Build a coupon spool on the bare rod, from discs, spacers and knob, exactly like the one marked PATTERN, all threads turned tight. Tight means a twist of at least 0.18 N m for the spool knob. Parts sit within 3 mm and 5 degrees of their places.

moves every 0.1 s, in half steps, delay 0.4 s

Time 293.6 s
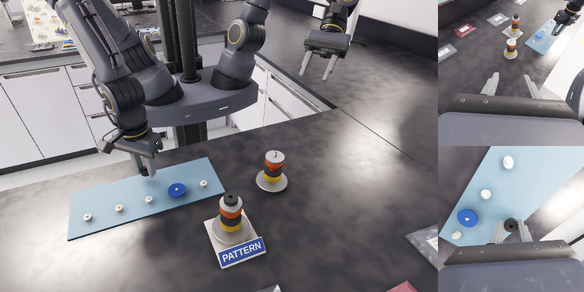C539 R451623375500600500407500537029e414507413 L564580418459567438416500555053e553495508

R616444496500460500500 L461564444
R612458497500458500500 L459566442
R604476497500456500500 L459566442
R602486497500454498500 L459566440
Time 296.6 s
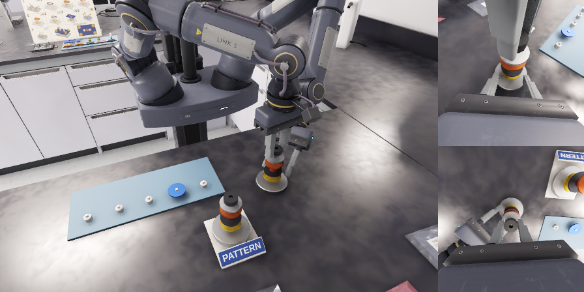C539 R534606371500600500413500450029e463528399 L536626374459567438417500555053e579525457

R498502502500590500500 L498510502
R498502502500608500500 L498512502
R498502502500608500500 L498512500
R498502502500610500500 L498514502
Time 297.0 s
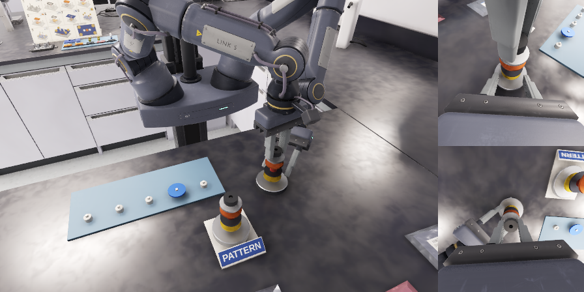C539 R534607371500600500412500453029e463528399 L536626374459567438416500555053e579525457

R498502502500610500500 L500518504
R498502502500610500500 L502520504
R498502502500610500500
R498502502500612500500
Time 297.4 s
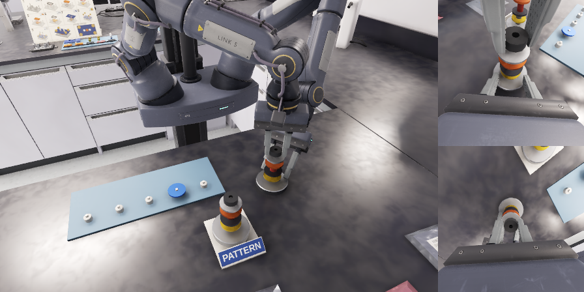C539 R534607371500600500404500529029e465525402 L535627374459566437417500555053e580527456

R498502502500610500500
R498502502500610500500
R498502502500608500500
R498502502500610500500
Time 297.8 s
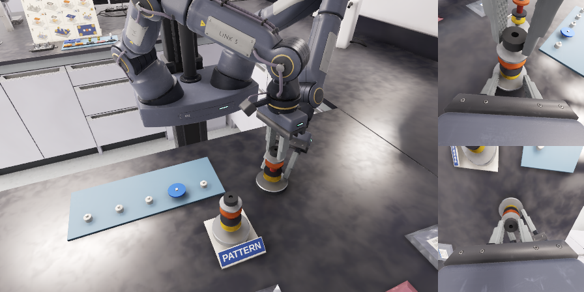C539 R534607371500600500456500590029e468523406 L535627374458565437417500555053e581528456

R498502502500612500500
R498502502500610500500
R498502502500612500500
R498502502500610500500
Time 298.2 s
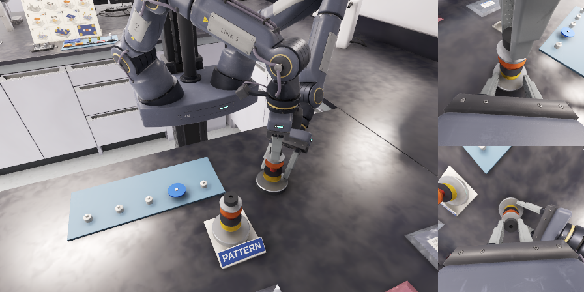C539 R534607371500600500535500594029e471521410 L535627374458565437417500555053e581528456

R498502502500610500500
R498502502500608500500
R498502502500608500500
R498502502500610500500
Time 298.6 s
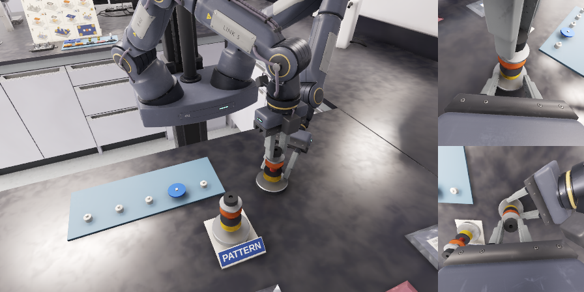C539 R534607371500600500592500538029e475520415 L535627374458565437417500555053e581528456

R498502502500612500500
R498502502500612500500
R498502502500610500500
R498502502500608500500
